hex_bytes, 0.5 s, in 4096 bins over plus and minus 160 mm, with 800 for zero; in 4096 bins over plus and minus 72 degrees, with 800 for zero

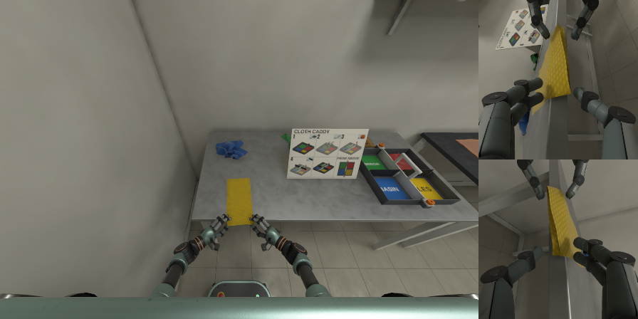R 70 818 295, -73 20 65, 1 -95 31, 42, tips 0 -30 145, 12 29 146, -12 29 147. L -60 819 295, 74 21 65, 0 95 -31, 42, tips 0 30 146, 12 -29 147, -12 -29 147. Base. Head 0 49. Camera 1610, 0 75 66, 100 0 0

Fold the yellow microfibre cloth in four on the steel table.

84C92D7D2800800800AA48008008008008008008008008008546D77C5800800800AAA800800800800800800800800800800800800800800
